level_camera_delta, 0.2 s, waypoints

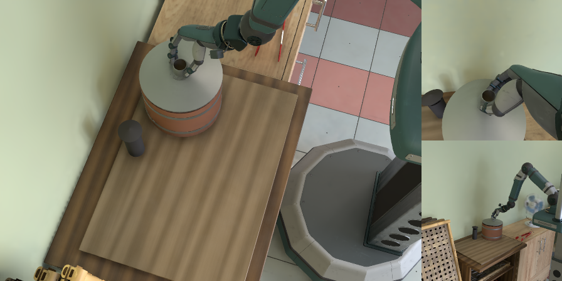R -73 1124 648, -42 84 -35, -65 -1 76, 32, tips 14 21 124, 20 64 125, 3 71 126. Camera 1331, 0 93 38, 100 0 0

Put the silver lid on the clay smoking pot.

R500509500500500500485t503520495i500487496m501492497
